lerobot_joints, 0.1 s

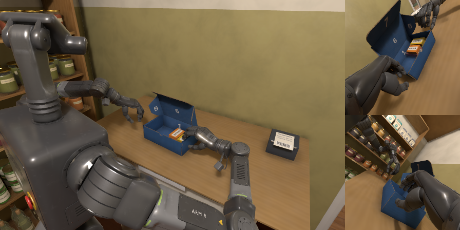R joints 47 43 -45 84 145 -68 -87, 463 -102 950, -2 79 -61, -7 61 79, 31, tips 15 24 124, 21 70 125, 4 70 125, -12 71 121, -28 73 109. L joints 72 70 -65 137 61 -59 38, 404 175 977, 16 -10 -98, -82 54 -18, 20, tips 15 -29 124, 21 -64 126, 4 -65 125, -13 -66 122, -28 -68 109. Torso joints 267. Base. Camera -101 -500 1469, 66 57 -49, 66 -75 1
{"right_j1.pos": 46.9, "right_j2.pos": 42.9, "right_j3.pos": -44.7, "right_j4.pos": 83.5, "right_j5.pos": 144.5, "right_j6.pos": -67.6, "right_j7.pos": -87.1, "right_grip.pos": 32, "right_thumb_x.pos": 14.7, "right_thumb_y.pos": 24.0, "right_thumb_z.pos": 124.2, "right_index_x.pos": 21.0, "right_index_y.pos": 70.1, "right_index_z.pos": 125.5, "right_middle_x.pos": 4.2, "right_middle_y.pos": 69.7, "right_middle_z.pos": 125.1, "right_ring_x.pos": -12.2, "right_ring_y.pos": 70.6, "right_ring_z.pos": 121.5, "right_little_x.pos": -27.7, "right_little_y.pos": 72.6, "right_little_z.pos": 109.2, "left_j1.pos": 72.2, "left_j2.pos": 70.2, "left_j3.pos": -65.2, "left_j4.pos": 136.8, "left_j5.pos": 61.1, "left_j6.pos": -58.5, "left_j7.pos": 37.6, "left_grip.pos": 21, "left_thumb_x.pos": 15.1, "left_thumb_y.pos": -29.2, "left_thumb_z.pos": 123.9, "left_index_x.pos": 20.8, "left_index_y.pos": -64.2, "left_index_z.pos": 125.6, "left_middle_x.pos": 3.8, "left_middle_y.pos": -64.6, "left_middle_z.pos": 124.9, "left_ring_x.pos": -12.8, "left_ring_y.pos": -65.6, "left_ring_z.pos": 121.7, "left_little_x.pos": -27.8, "left_little_y.pos": -67.6, "left_little_z.pos": 109.3, "t1.pos": 267.4, "forward.pos": 0.0, "left.pos": 0.0, "turn_left.pos": 0.0}

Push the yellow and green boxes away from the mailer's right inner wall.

{"right_j1.pos": 46.2, "right_j2.pos": 39.6, "right_j3.pos": -43.1, "right_j4.pos": 79.2, "right_j5.pos": 144.4, "right_j6.pos": -70.8, "right_j7.pos": -86.5, "right_grip.pos": 32, "right_thumb_x.pos": 14.6, "right_thumb_y.pos": 24.1, "right_thumb_z.pos": 124.3, "right_index_x.pos": 21.0, "right_index_y.pos": 69.5, "right_index_z.pos": 124.8, "right_middle_x.pos": 4.2, "right_middle_y.pos": 69.7, "right_middle_z.pos": 125.1, "right_ring_x.pos": -12.2, "right_ring_y.pos": 70.5, "right_ring_z.pos": 121.5, "right_little_x.pos": -27.6, "right_little_y.pos": 72.1, "right_little_z.pos": 109.2, "left_j1.pos": 72.2, "left_j2.pos": 70.2, "left_j3.pos": -65.2, "left_j4.pos": 136.8, "left_j5.pos": 61.1, "left_j6.pos": -58.5, "left_j7.pos": 37.6, "left_grip.pos": 21, "left_thumb_x.pos": 15.4, "left_thumb_y.pos": -29.0, "left_thumb_z.pos": 123.8, "left_index_x.pos": 20.9, "left_index_y.pos": -64.5, "left_index_z.pos": 126.0, "left_middle_x.pos": 3.8, "left_middle_y.pos": -64.7, "left_middle_z.pos": 125.0, "left_ring_x.pos": -12.9, "left_ring_y.pos": -66.0, "left_ring_z.pos": 121.7, "left_little_x.pos": -27.7, "left_little_y.pos": -67.8, "left_little_z.pos": 109.2, "t1.pos": 267.9, "forward.pos": 0.0, "left.pos": 0.1, "turn_left.pos": 0.0}
